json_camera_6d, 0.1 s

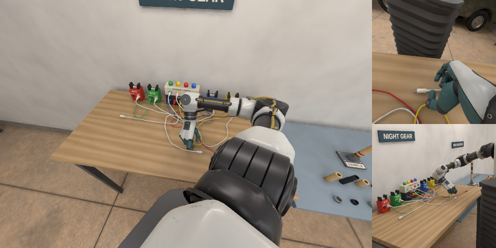R 48 107 660, 33 75 58, -50 66 -57, 13, tips 18 27 106, 17 67 108, 7 43 74, -10 40 66, -22 39 60. Base. Head -51 49. Camera 627, 1 -65 -76
{"arm": {"position": [0.048, 0.107, 0.660], "rotation": [0.804, 0.103, -0.585, -0.497, 0.657, -0.567], "gripper": 0.013, "thumb": [0.018, 0.027, 0.106], "index": [0.017, 0.067, 0.108], "middle": [0.007, 0.043, 0.074], "ring": [-0.010, 0.040, 0.066], "little": [-0.022, 0.039, 0.060]}, "base": [0.000, 0.000, 0.000], "head": [-0.897, 0.849]}

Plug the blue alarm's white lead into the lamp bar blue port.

{"arm": {"position": [0.052, 0.112, 0.662], "rotation": [0.805, 0.104, -0.584, -0.497, 0.657, -0.567], "gripper": 0.013, "thumb": [0.018, 0.027, 0.106], "index": [0.017, 0.067, 0.108], "middle": [0.007, 0.043, 0.074], "ring": [-0.010, 0.041, 0.066], "little": [-0.022, 0.039, 0.060]}, "base": [0.000, 0.000, 0.000], "head": [-0.897, 0.849]}
